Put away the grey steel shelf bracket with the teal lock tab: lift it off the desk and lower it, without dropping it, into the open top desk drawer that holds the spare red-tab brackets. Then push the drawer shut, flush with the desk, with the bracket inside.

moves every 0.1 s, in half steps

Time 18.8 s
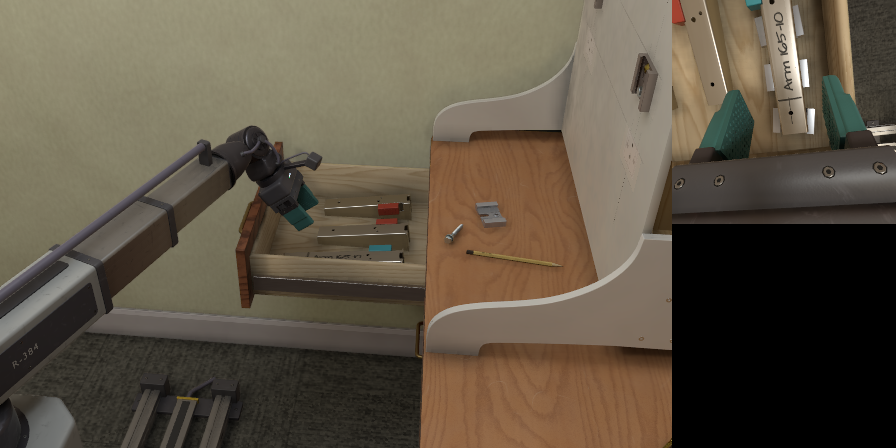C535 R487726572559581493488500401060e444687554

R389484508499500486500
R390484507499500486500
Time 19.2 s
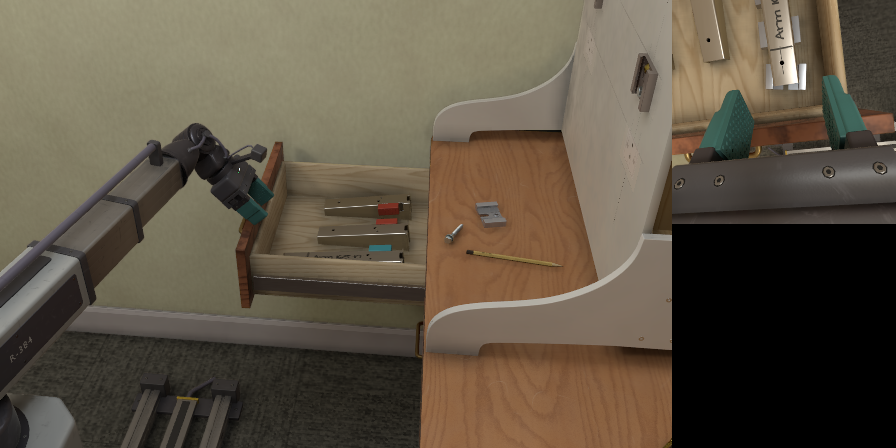C535 R462722574568573492489500401060e421687554

R410488506499500490500
R426490506499500493500
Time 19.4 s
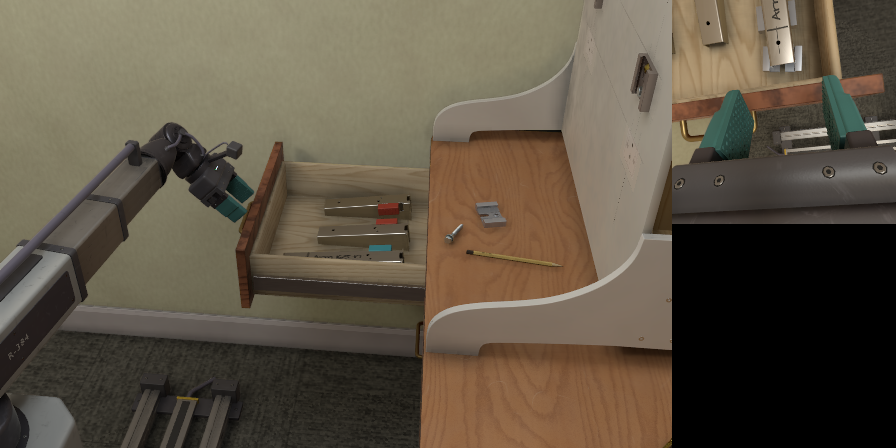C535 R453721575570571492489500401060e412687554

R448492504498500495500
R467494503500500496500
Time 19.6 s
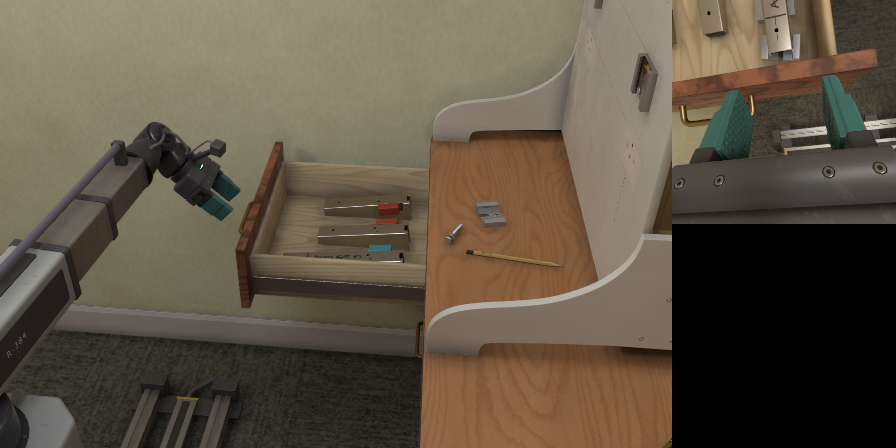C535 R447720575572569492489500401060e406687555

R484498500
R493500501500500500500
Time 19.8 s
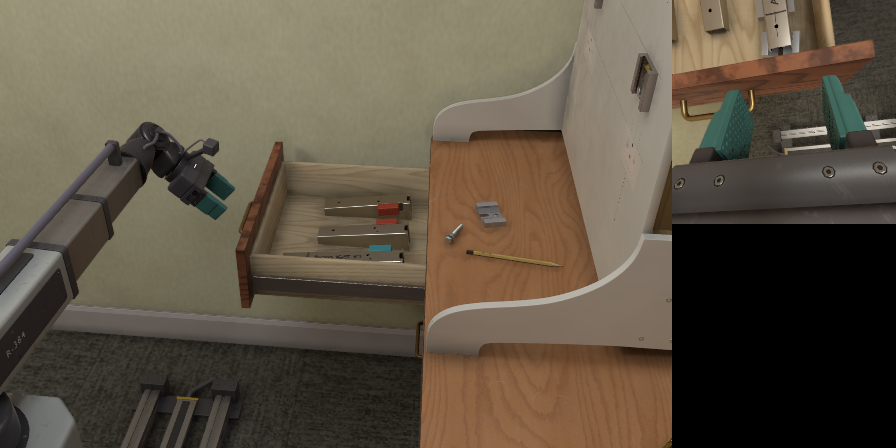C535 R445720575573568492489501401060e404687555

hold
R502500501
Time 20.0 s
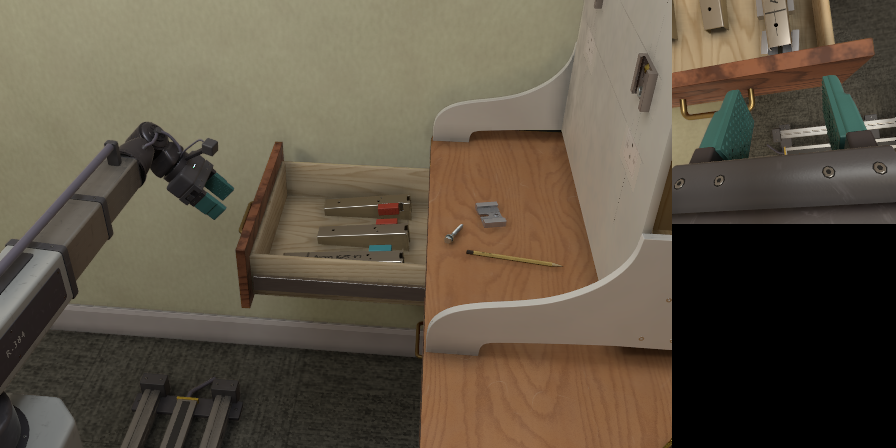C535 R444720575573568492489500401060e404687555

hold
hold
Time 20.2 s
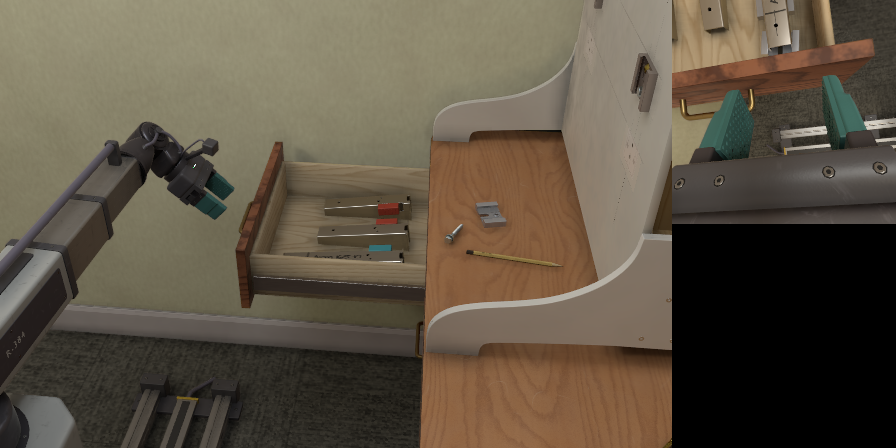C535 R445720575573568492489500401060e404687555

hold
R500508500e500508500
R500524500e500524500
